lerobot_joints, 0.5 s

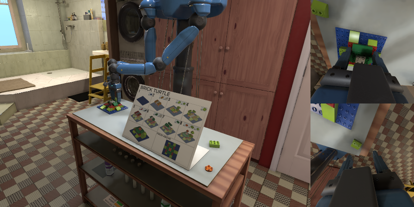R joints 29 -8 116 0 -109 -59, 341 -358 80, -1 1 -100, 51 -86 -1, 63. L joints -49 36 55 0 -90 -136, 449 -208 74, 1 -1 -100, 9 100 -1, 66. Torso joints 759. Base. Camera 1268 870 554, -71 -60 -36, -65 76 0
{"right_j1.pos": 28.7, "right_j2.pos": -8.2, "right_j3.pos": 116.4, "right_j4.pos": 0.1, "right_j5.pos": -108.7, "right_j6.pos": -59.3, "right_grip.pos": 67, "left_j1.pos": -49.0, "left_j2.pos": 35.7, "left_j3.pos": 55.1, "left_j4.pos": -0.1, "left_j5.pos": -90.2, "left_j6.pos": -136.1, "left_grip.pos": 71, "t1.pos": 759.5, "forward.pos": 0.0, "left.pos": 0.0, "turn_left.pos": 0.0}

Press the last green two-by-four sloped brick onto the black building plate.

{"right_j1.pos": 10.8, "right_j2.pos": -9.4, "right_j3.pos": 118.6, "right_j4.pos": 0.2, "right_j5.pos": -109.6, "right_j6.pos": -41.4, "right_grip.pos": 67, "left_j1.pos": -43.2, "left_j2.pos": 25.5, "left_j3.pos": 75.1, "left_j4.pos": -0.3, "left_j5.pos": -100.0, "left_j6.pos": -114.3, "left_grip.pos": 31, "t1.pos": 759.5, "forward.pos": 0.0, "left.pos": 0.0, "turn_left.pos": 0.0}
